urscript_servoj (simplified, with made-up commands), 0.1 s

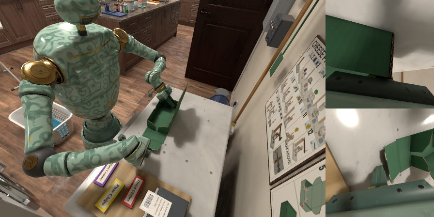R joints 60 45 -52 95 117 -98 66, 509 -187 18, -3 48 -88, -5 88 48, 0. L joints 59 44 -73 128 51 -108 113, 503 174 28, 69 5 -72, -7 100 0, 9. Torso joints 281. Base. Camera 696 -494 656, -26 67 -70, 90 42 7
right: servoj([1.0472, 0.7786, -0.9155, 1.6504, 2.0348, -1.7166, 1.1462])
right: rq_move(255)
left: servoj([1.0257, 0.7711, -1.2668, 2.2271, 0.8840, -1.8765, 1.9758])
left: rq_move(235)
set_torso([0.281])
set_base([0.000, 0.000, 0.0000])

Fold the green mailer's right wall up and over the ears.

right: servoj([1.0007, 0.7676, -0.8665, 1.6336, 2.0772, -1.6501, 1.0684])
left: servoj([1.0173, 0.7718, -1.2742, 2.2199, 0.8555, -1.8587, 1.9749])
left: rq_move(255)
